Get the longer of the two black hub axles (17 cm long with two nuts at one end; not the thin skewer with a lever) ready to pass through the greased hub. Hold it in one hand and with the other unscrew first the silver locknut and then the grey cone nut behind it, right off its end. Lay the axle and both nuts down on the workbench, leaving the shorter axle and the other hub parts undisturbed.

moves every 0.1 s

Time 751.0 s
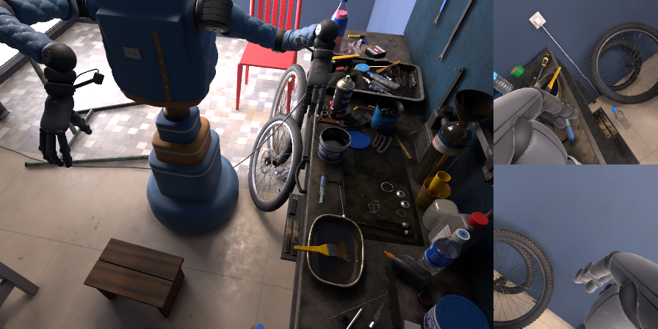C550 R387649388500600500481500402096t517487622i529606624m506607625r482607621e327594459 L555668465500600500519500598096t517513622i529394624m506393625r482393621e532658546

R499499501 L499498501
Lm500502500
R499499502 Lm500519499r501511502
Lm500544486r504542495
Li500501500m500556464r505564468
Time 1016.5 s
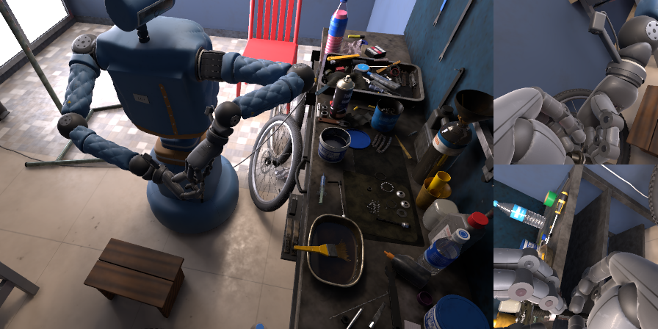C550 R467699396597496525524544413000t518536608i524552609m506545563r486543556e348683445 L465688396500600501579500562025t517474624i525433624m506433624r487460567e542644462

L500499501499540500500e493508482
Re500501500 L500499501499542500500e487510476
L499498501500545500500
L499499502500550500500
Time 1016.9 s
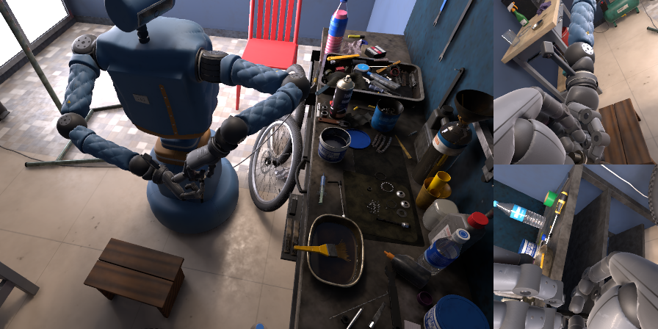C550 R467699396597496524524544413000t518536608i524552609m506545563r486543556e348682445 L466688396500600500600500502025t517474624i525433624m506433624r487460567e537648452

L499498501499553500500
L500499501499554499500
L500499501500555499500e460497463
L499499500500555499500e459493468
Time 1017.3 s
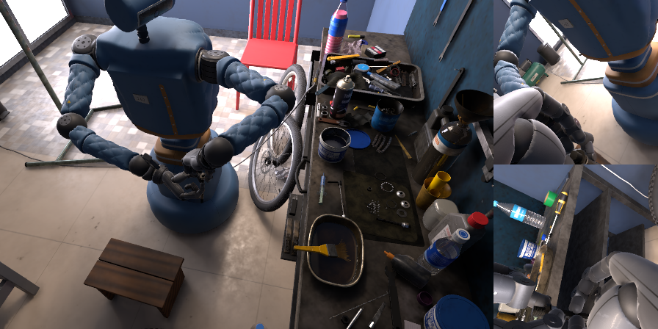C550 R467699396597496525524544413000t518536608i524552609m506545563r486543556e348682445 L466688396499600500570501428025t517474624i525433624m506433624r487460567e523647437

L499498500499554499500
L499498501499551499500e465489479
L499499501499548499500e468472487
L499498500499550499500e468460493
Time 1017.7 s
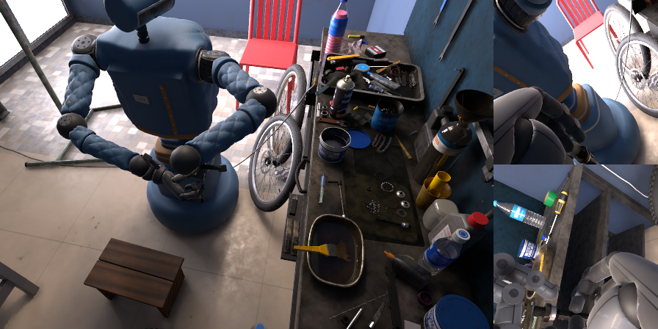C550 R467699396597496525524544413000t518536608i524552609m506545563r486543556e348682445 L465689396499600500499500400025t517474624i525433624m506433624r487460567e509640428

L500497501499551499500e471464497
L500498501500535499500
L500498501500514500500e492494499
hold
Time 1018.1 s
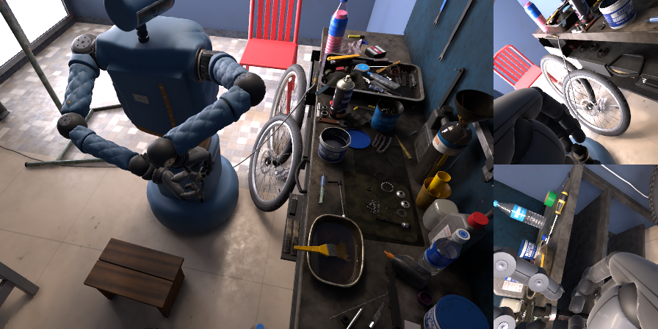C550 R467699396597496525524544413000t518536608i524552609m506545563r486543556e348682445 L466688395500600501449500414025t517474624i525433624m506433624r487460567e502630428

hold
L499499502499499499500t500498500i500501500m500501500
L499499502499498499500t500495500i500504500m500504500
Lt500495500
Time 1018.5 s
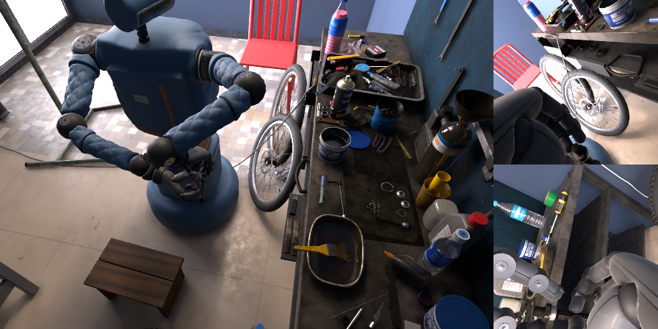C550 R467699396597496525524544413000t518536608i524552609m506545563r486543556e348682445 L465688395501600500450500413022t517472624i525434624m506434624r487460567e502629428

L499499501500496500500t500495500i500504500m500504500
L500499502500477500500t500496500i500504500m500504500
L500499502500456501500t500494498i500503499m500502499e511506503
L500499502500448501500t501486495i499506498m500506497r500500497
